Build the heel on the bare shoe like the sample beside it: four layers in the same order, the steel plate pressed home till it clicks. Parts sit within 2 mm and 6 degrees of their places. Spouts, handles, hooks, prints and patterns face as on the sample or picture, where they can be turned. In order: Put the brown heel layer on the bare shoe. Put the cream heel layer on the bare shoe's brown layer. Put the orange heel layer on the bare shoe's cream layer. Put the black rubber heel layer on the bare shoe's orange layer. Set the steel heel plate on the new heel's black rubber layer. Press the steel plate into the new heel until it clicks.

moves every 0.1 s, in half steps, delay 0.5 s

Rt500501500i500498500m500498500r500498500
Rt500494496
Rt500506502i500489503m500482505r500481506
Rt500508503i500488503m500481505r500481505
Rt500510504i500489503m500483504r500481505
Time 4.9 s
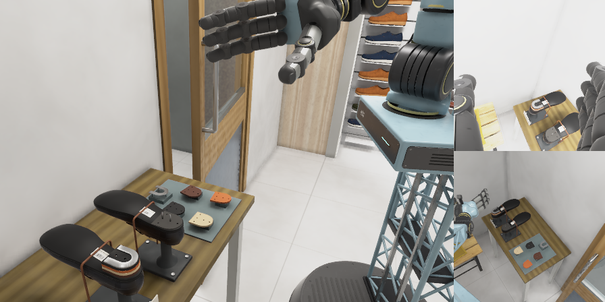C527 R510523380423533445439488578152t500408676i530590678m500590678r470590678e633423468

Rt500508502i500491501m500489501r500480503
Rt500506501i500493500m500491500r500480502
Rt500506501i500494500m500492500r500480501
Rt500508501i500493500m500492500r500480500
Rt500508501i500493500m500493499r500481499
Rt500508501i500493500m500494499r500481498
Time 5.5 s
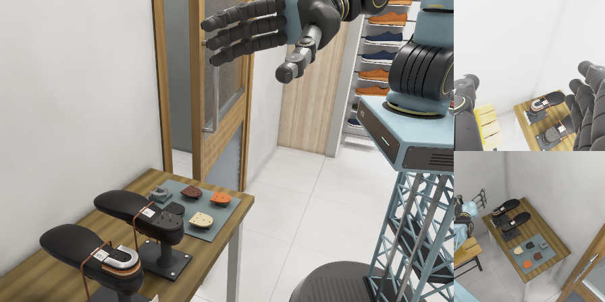C527 R510523380423533445439488578132t500414678i530577681m500570683r470568684e633423468

Rt500509500i500494499m500494499r500481497
Rt500510500i500494499m500494499r500481496
Rt500511499i500495499m500494498r500482495
R498508508498502498500t500512499i500494499m500495498r500482494
R494520518498508496500t500512498i500495498m500495498r500483493
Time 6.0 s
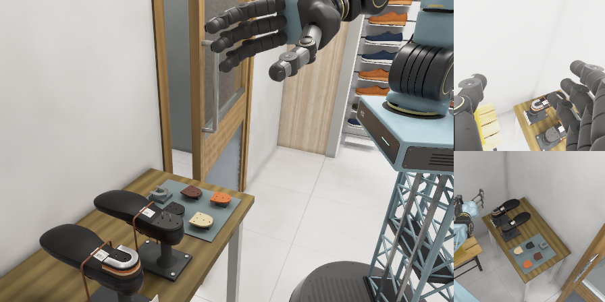C527 R510523380423533445439488578108t500425680i530565681m500557683r470537685e633423468

R490536532494516494500t500512497i500495498m500495498r500483492
R486550544492524490500t500511497i500496498m500496498r500484491
R482562556490532484500r500484491
R480570562488540480500i500499500r500487491
R478574566488544478500r500491492
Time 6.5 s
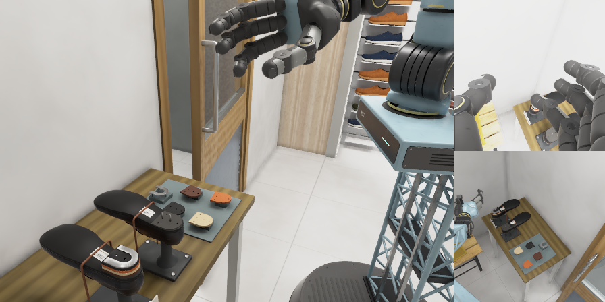C527 R510524381423533446440489579084t500440679i530556680m500548680r470508678e632423468

R478574566490546474500r500495494
R478574564490546472500r500496494
R478572564492546470500r500497495
R476574564494544470500r500497495
R474572564496542470500r500498495
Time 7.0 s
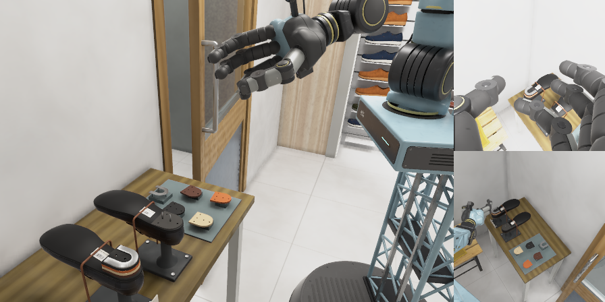C527 R506539395415539465463503593067t500452676i530551678m500543678r470484664e624423461

R474572566498538470500r500498495
R476572566498534470500r500498495
R476574566500532472500r500498494
R476574566500528472500r500498494
R474574566500524474500r500499494
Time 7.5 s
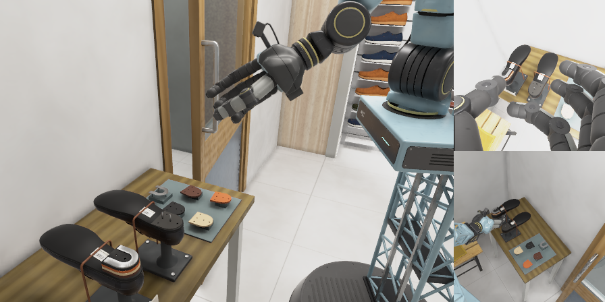C527 R500559413419559494505516599067t500453676i530551678m500543678r470479656e612426453

R474572568502522478500r500499494
R476574568502520480500r500499494e426534474
R476574568502518482500r500499494e424536482
R476572568500514484500r500499494e422538490
R476574570502512486500r500499494
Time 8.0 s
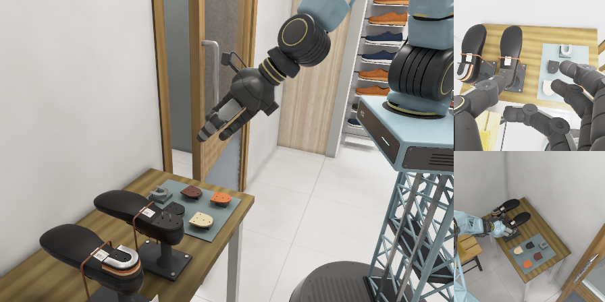C527 R494579431439578514536512592067t500453676i530551678m500543678r470475646e596431445

R478574570502510488500r500500494
R478574568502508490500r500500494
R478572568500506492500r500500494
R476574568500506494500r500500494
R478570562500504496500r500500494
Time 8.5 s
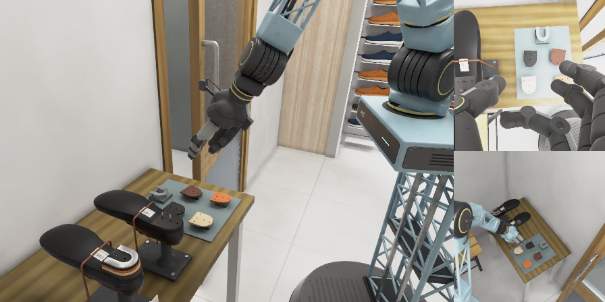C527 R487599449456587523552504585067t500453676i530551678m500543678r470474637e575441441

R482562556500504496500r500501494e448558466
R486556548r500501494e454552476
R486550542502502498500r500501495e452542512
R486550540e450536540
R488546534e456530550
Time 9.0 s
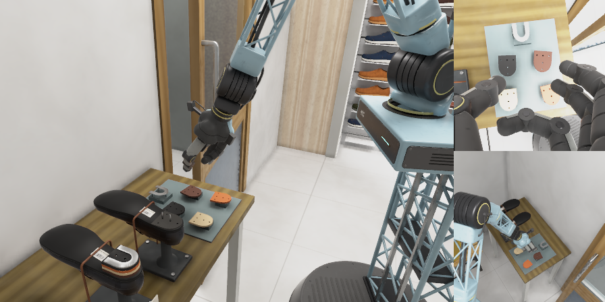C527 R482619468465590527558498582067t500453676i530551678m500543678r470474627e555455440

R490534522e468522548
R496524510e478514540
R498512506
R500504502498500500500
hold
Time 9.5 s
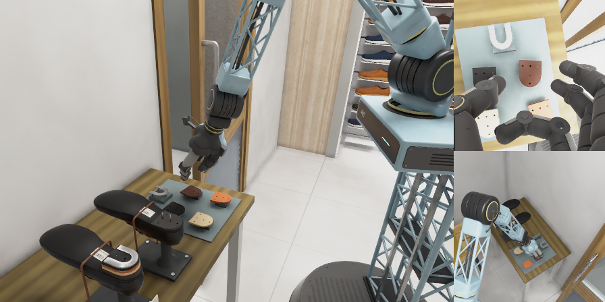C527 R478634480468590528559496580067t500453676i530551678m500543678r470475619e543467443

hold
R498512502
R498526502
R496542502
R492548504
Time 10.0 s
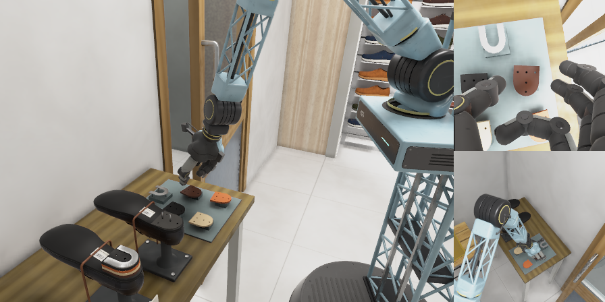C527 R477638482467590528559497581067t500453676i530551678m500543678r470475619e540469449

R494552502
R496548502
R500536502
R500524500
R500512500
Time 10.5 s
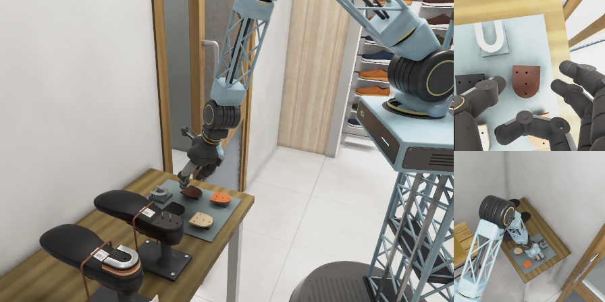C527 R476645483468590528559496581067t500453676i530551678m500543678r470475619e534474454

hold
R500500500500502500500
hold
hold
Rt500509500m500490500
